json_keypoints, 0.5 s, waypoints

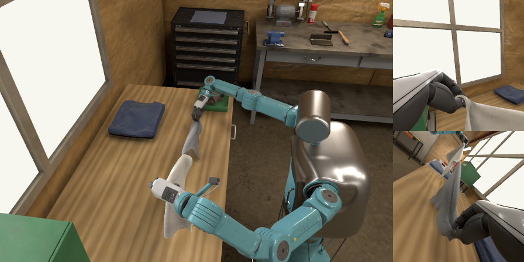R 640 -410 930, 14 27 -95, 41 86 31, 0, tips 15 42 123, 21 55 125, 4 57 125. L 627 376 1272, 24 -68 -70, -93 3 -36, 0, tips 17 -40 124, 22 -54 125, 6 -55 124. Base. Camera 447 947 1979, 11 -76 -64, -99 -15 1
{"right": {"points": [623.7, -443.0, 1043.8, 636.1, -418.8, 926.5, 644.3, -401.6, 932.6], "thumb": [15.5, 42.2, 123.2], "index": [21.5, 55.4, 125.1], "middle": [4.2, 56.6, 125.2]}, "left": {"points": [597.6, 457.1, 1355.1, 617.6, 376.3, 1268.1, 636.3, 375.7, 1275.2], "thumb": [17.1, -40.1, 124.0], "index": [21.6, -54.4, 125.1], "middle": [5.5, -55.1, 124.3]}, "base": [0.0, 0.0, 0.000]}

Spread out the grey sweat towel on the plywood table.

{"right": {"points": [623.2, -443.6, 1043.2, 635.6, -419.8, 925.8, 643.8, -402.6, 931.9], "thumb": [20.9, 76.9, 103.2], "index": [19.2, 31.3, 112.8], "middle": [4.9, 43.8, 118.7]}, "left": {"points": [591.6, 471.0, 1356.5, 611.8, 390.2, 1269.4, 630.4, 389.6, 1276.6], "thumb": [20.5, -76.6, 103.3], "index": [18.8, -30.2, 112.2], "middle": [5.2, -43.8, 118.3]}}
